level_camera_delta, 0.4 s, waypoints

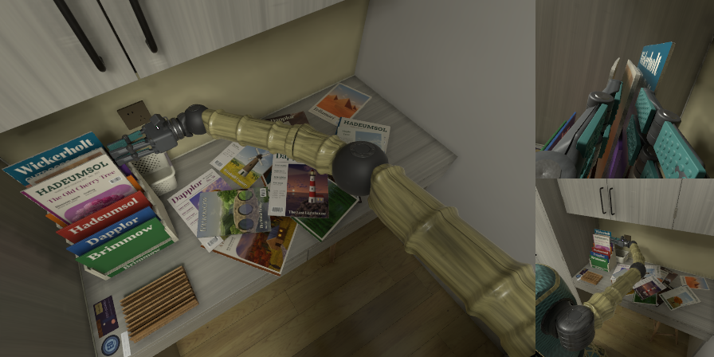R -440 570 485, -85 -5 -52, -52 4 85, 18. Base. Camera 909, -6 83 56, 100 7 0

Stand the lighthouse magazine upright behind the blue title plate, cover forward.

R546501529508500486536 B500500500
